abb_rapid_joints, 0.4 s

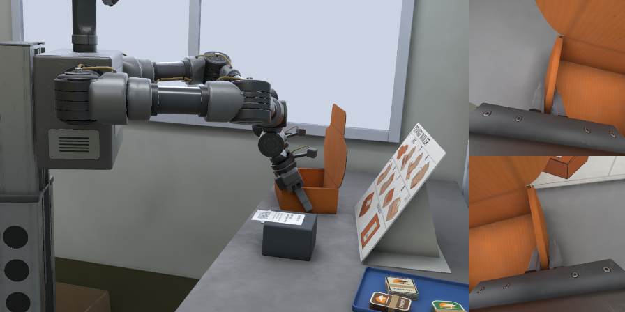R joints 91 0 -105 75 -71 -27 171, 652 -31 23, 52 -6 -85, -11 -99 0, 9. L joints 96 26 -114 89 -51 -21 144, 680 198 31, 53 -6 -84, -11 -99 0, 9. Torso joints 690. Base. Camera 248 -1545 500, 12 97 -22, 99 -12 4
T_ROB_R: MoveAbsJ [90.6,0.5,-105.1,75.4,-70.6,-26.8,171.0], vmax, fine, tool0;
T_ROB_R: g_MoveTo 9.3;
T_ROB_L: MoveAbsJ [95.9,26.3,-113.8,89.2,-50.5,-21.1,143.9], vmax, fine, tool0;
T_ROB_L: g_MoveTo 9.4;
Set_torso [690.1];
Set_base [0.0,0.0,0.0];

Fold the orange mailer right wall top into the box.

T_ROB_R: MoveAbsJ [90.9,-0.2,-104.7,75.0,-71.8,-27.0,171.9], vmax, fine, tool0;
T_ROB_R: g_MoveTo 36.3;
T_ROB_L: MoveAbsJ [95.8,26.1,-113.9,89.4,-50.4,-21.0,143.3], vmax, fine, tool0;
T_ROB_L: g_MoveTo 36.4;
